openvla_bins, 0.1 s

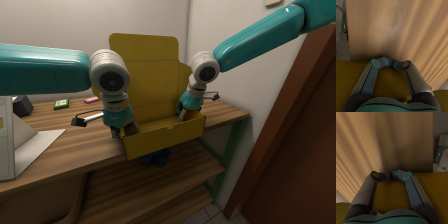R 76 18 471, -12 67 74, -61 53 -58, 25, tips 0 -7 122, 7 0 122, 0 31 121, -29 0 122. L -154 67 376, -18 69 71, -98 -21 -4, 24, tips 0 6 123, 9 0 122, 0 -31 121, -29 0 122. Base. Head -16 28. Camera 1104, 0 -89 -46

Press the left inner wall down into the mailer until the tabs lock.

128 128 128 128 128 128 47 128 128 128 128 128 128 128 128 128 128 128 128 128 124 127 129 128 131 19 128 128 128 128 128 128 128 128 128 128 128 128 128 128 128 128 128
